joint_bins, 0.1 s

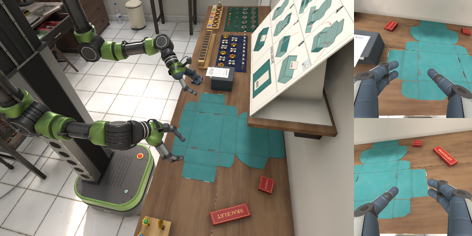R joints 3 -7 104 51 -66 60, 574 -156 933, 71 5 -71, 4 -100 -4, 60, tips 0 -39 145, 12 38 147, -12 38 147. L joints 7 -6 104 52 -69 58, 573 179 932, 70 -5 -71, -4 -100 4, 59, tips 0 39 145, 12 -38 147, -12 -38 147. Torso joints 715. Base. Camera 719 -549 1581, -22 62 -76, 97 23 -9

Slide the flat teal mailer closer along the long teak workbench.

126 139 113 129 132 126 122 128 128 128 128 128 128 128 128 128 128 139 113 129 130 124 122 128 128 128 128 128 128 128 128 128 128 128 128 128
